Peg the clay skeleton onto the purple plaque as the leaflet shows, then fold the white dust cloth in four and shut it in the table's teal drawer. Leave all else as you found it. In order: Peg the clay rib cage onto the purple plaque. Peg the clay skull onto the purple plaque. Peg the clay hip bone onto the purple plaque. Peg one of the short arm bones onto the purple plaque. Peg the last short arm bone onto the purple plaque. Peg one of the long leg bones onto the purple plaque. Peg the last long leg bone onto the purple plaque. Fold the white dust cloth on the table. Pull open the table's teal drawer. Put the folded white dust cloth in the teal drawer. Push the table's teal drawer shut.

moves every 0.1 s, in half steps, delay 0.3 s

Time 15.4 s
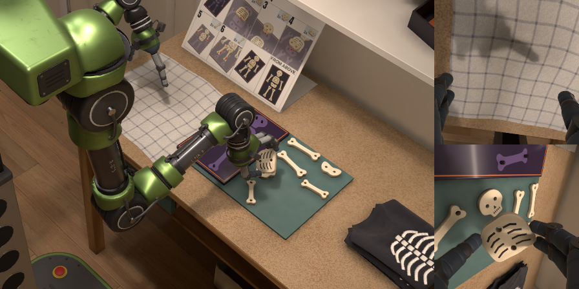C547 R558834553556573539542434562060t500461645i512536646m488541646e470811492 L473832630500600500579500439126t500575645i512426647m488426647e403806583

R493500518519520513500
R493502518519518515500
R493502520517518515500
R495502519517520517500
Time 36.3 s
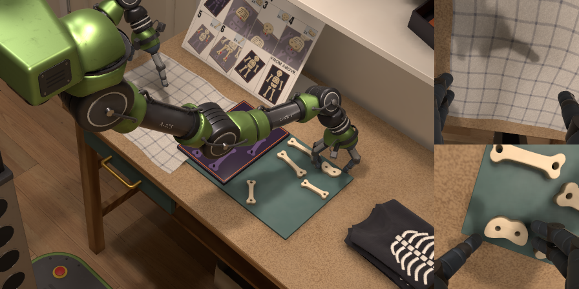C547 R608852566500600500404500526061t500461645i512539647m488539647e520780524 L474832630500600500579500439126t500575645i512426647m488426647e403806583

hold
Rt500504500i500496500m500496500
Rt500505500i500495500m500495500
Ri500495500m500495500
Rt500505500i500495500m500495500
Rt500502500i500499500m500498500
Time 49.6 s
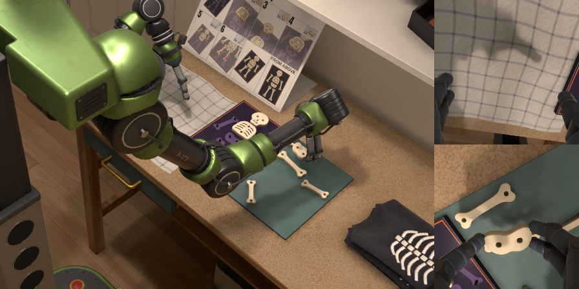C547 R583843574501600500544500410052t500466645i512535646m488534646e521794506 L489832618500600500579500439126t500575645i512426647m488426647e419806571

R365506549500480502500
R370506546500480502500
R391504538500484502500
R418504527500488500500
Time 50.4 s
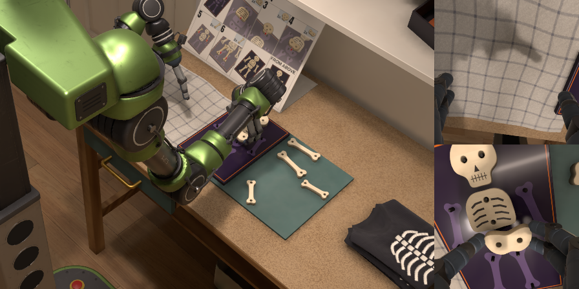C547 R543846588501600500561500421052t500466645i512535646m488534646e502802506 L489832618500600499579500439126t500575645i512426647m488426647e419806571

hold
hold
R500500498
R500504498498502500500
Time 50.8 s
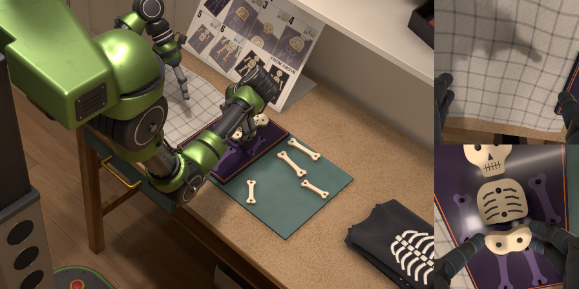C547 R540846589500600501563500422052t500466645i512535646m488534646e501802506 L489832618500600499579500439126t500575645i512426647m488426647e419806571

R500508498
R499510496
R499512496
R497512496
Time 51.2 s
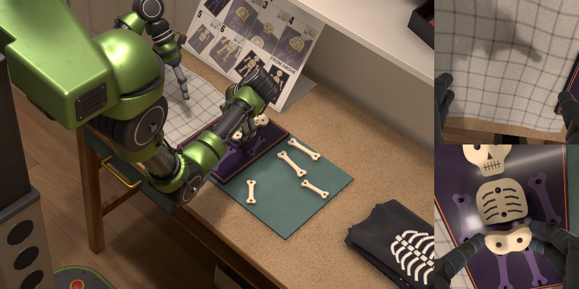C547 R540846589500600500563500422052t500466645i512535646m488534646e501802506 L489832618500600500579500439126t500575645i512426647m488426647e419806571

R498512498
R498512498
R500512500
R500512498
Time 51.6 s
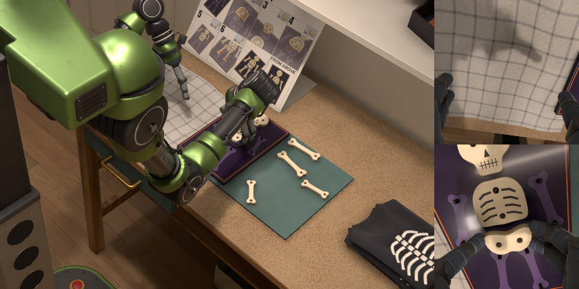C547 R540848589500600500562500422052t500466645i512535646m488534646e501802505 L489832618500600499579500439126t500575645i512426647m488426647e419806571

R500510498
hold
hold
hold
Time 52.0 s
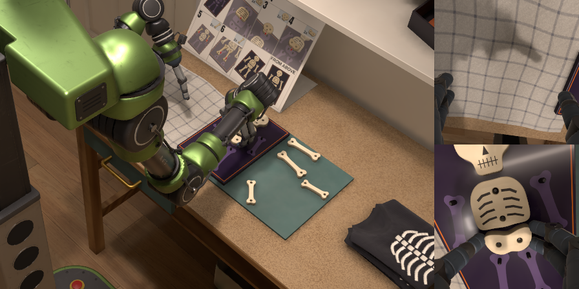C547 R540850589500600500562500422052t500466645i512535646m488534646e501803505 L489832618500600499579500439126t500575645i512426647m488426647e419806571

R498500498t500509499i500491499m500492499
Rt500503500i500497500m500497500
R500498498t500499500i500501500m500501500
R500496498t500498500i500502500m500502500
R500490498t500497500i500503500m500503500
R498480498t500496500i500504500m500504500
R499462494500502500500t500487500i500512500m500512500
R501448486500506500500t500485500i500513500m500514500
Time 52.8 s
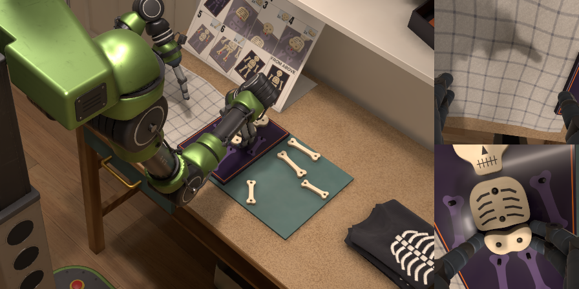C547 R540851589500600500562500422056t500464645i512537646m488536646e501803505 L489832618500600499579500439126t500575645i512426647m488426647e419806571

R508452456500516500500
R514466420500528500500t500494500
R518486389500538500500
R521498372500542500500
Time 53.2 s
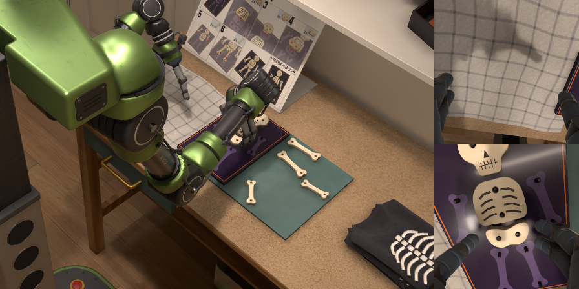C547 R540846588500600500561500421076t500453645i512546647m488545647e501803505 L489832618500600499579500439126t500575645i512426647m488426647e419806571

R524506365500546500500
R524508365500546498500
R524510365498546498500
R521510370498544500500
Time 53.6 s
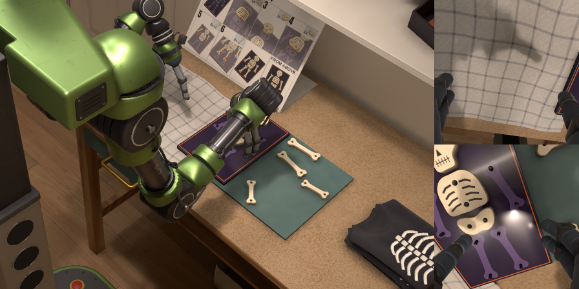C547 R543842574500600500547500412087t500447645i512551646m488551646e496807495 L489832618500600499579500439126t500575645i512426647m488426647e419806571

R518508391498538500500
R513506418498530500500
R507504452
hold
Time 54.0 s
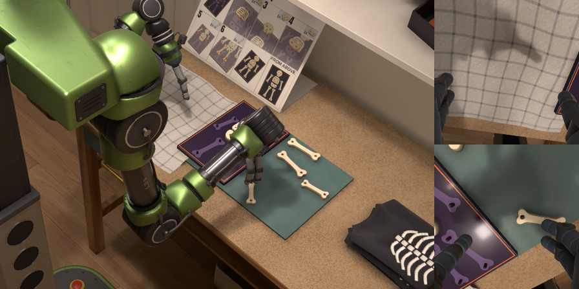C547 R548844552500600500523500403087t500447645i512551646m488551646e488811481 L489832618500600499579500439126t500575645i512426647m488426647e419806571

R501500492
hold
hold
hold
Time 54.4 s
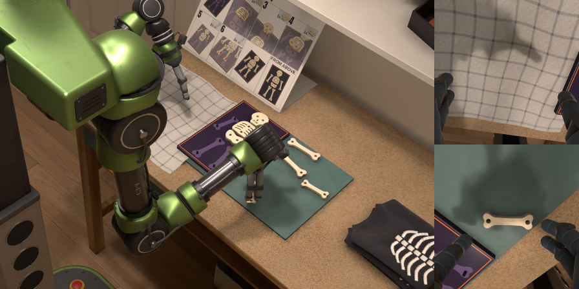C547 R549845542500600500510500401087t500447645i512551646m488551646e483811477 L489832618500600500579500439126t500575645i512426647m488426647e419806571

hold
R500500498
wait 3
R502512500502500500500
R504524501
R504536501
R504540499
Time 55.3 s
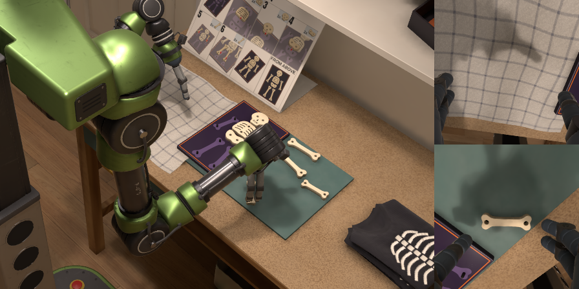C547 R550845542500600499510499401087t500447645i512551646m488551646e483811477 L489832618500600500579500439126t500575645i512426647m488426647e419806571

R502538500
R500530498
hold
R498508498
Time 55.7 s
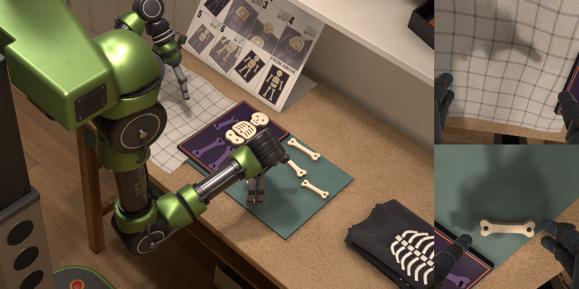C547 R551850542500600500510500401087t500447645i512551646m488551646e483811476 L489832618500600500579500439126t500575645i512426647m488426647e419806571

hold
hold
hold
Rt500506500i500495500m500495500
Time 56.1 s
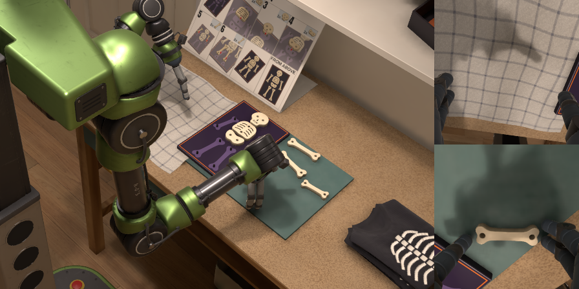C547 R551854542500600500510500401087t500447645i512551646m488551646e482811476 L489832618500600500579500439126t500575645i512426647m488426647e419806571

Ri500489500
Rt500506500i500495500m500495500
Rt500506500i500495500m500495500
Rt500501500i500499500m500495500
Rt500501500m500499500
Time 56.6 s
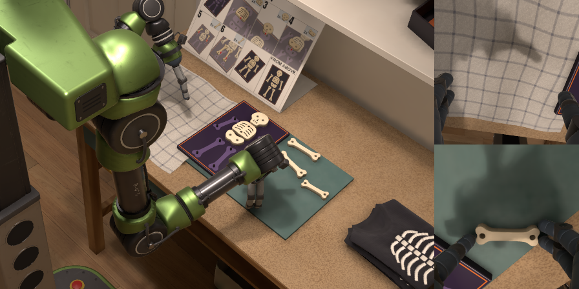C547 R551854542500600500510500400077t500452645i512546646m488547646e482811476 L489832618500600500579500439126t500575645i512426647m488426647e419806571

Rt500506500i500495500m500496500
Rt500512500i500491500m500493500
R498496500t500516499i500488500m500490500
R498486500m500489500
R498472500i500488499m500487499
R501450506500502498500t500514499
R502434520500506498500
R506444556500520500500
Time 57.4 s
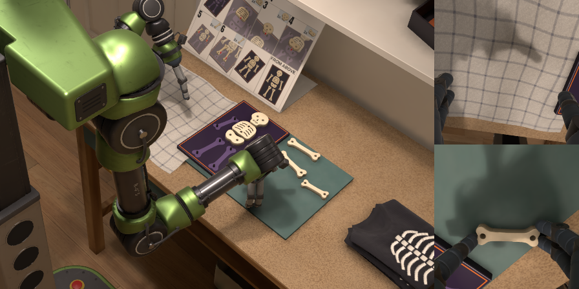C547 R551853542500600500510500400072t500456645i512544647m488545647e482811476 L489832618500600500579500439126t500575645i512426647m488426647e419806571

R512466595500532500500
R515490627500542500500
R516504643500546500500
R515510648502548500500
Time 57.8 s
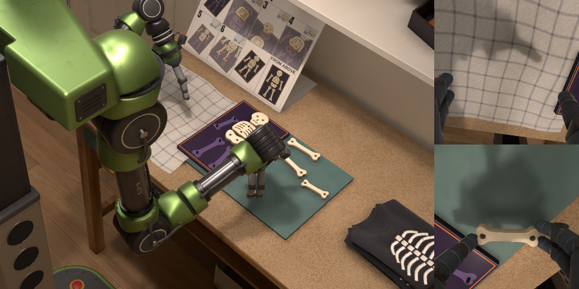C547 R551845545500600500507500400071t500456645i512543647m488545646e485811478 L489832618500600500579500439126t500575645i512426647m488426647e419806571

R514512642502548498500
R512510618502540498500
R508508588502530498500
R506504552502518498500
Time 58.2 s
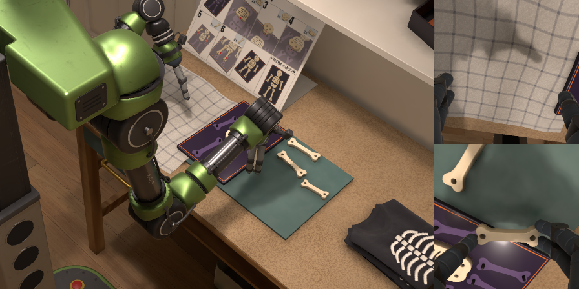C547 R554845566500600499482499402071t500456645i512543647m488545646e493809489 L489832618500600500579500439126t500575645i512426647m488426647e419806571

hold
R499498508502504500500
hold
hold
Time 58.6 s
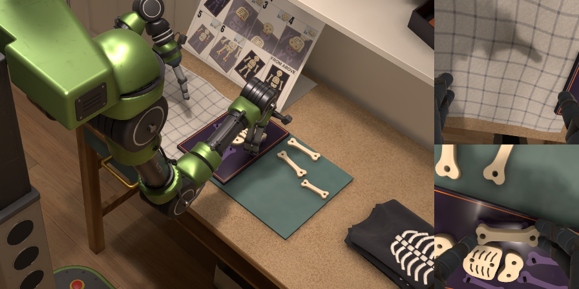C547 R556846583500600499464499407071t500456645i512543647m488545646e497806499 L489832618500600500579500439126t500575645i512426647m488426647e419806571

hold
R500502498
R501506496
R501510496502498500500
R499512496
